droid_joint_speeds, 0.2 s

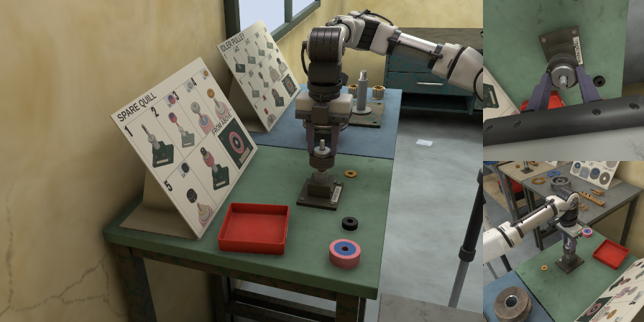R joints 37 104 -80 106 107 -96 2, 683 149 124, 0 0 -100, -94 35 0, 40. Torso joints 586. Camera 820 976 545, 4 -88 -47, -100 -2 -6

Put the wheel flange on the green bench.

[0.00, 0.00, 0.00, 0.00, 0.00, 0.00, 0.00, 0.76, 0.000]
